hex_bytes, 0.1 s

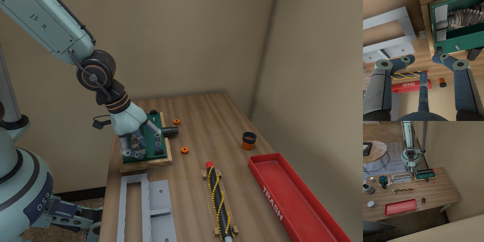R -105 406 452, 32 95 5, 52 -22 83, 41, tips 0 -28 146, 25 14 146, -24 14 146. Base. Camera 517, 0 57 82, 100 1 0

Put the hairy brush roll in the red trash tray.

8EC8847E282B80E926B5E800800800800800800800800800800800800
